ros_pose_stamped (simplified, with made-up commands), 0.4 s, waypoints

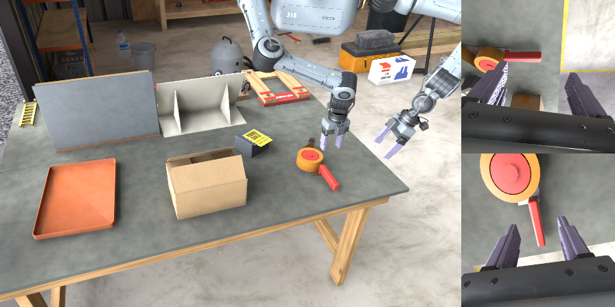R 273 155 154, 0 0 -100, -50 87 0, 56. L 321 333 214, 12 -41 -91, 96 27 0, 85. Base. Camera 1478 48 999, -76 -19 -62, -25 97 1
right_pose: {position: {x: 0.2729, y: 0.1550, z: 0.1536}, orientation: {x: 0.257, y: -0.966, z: 0.000, w: 0.000}}
right_gripper: {position: 0.0562}
left_pose: {position: {x: 0.3212, y: 0.3326, z: 0.2141}, orientation: {x: 0.592, y: 0.777, z: -0.130, w: 0.173}}
left_gripper: {position: 0.0854}
base: {forward: 0.0000, left: 0.0000, turn_left: 0.000}

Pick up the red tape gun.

right_pose: {position: {x: 0.2733, y: 0.1551, z: 0.1333}, orientation: {x: 0.257, y: -0.966, z: 0.000, w: 0.000}}
left_pose: {position: {x: 0.3211, y: 0.3328, z: 0.1937}, orientation: {x: 0.592, y: 0.777, z: -0.130, w: 0.173}}
base: {forward: 0.0000, left: -0.0002, turn_left: 0.000}
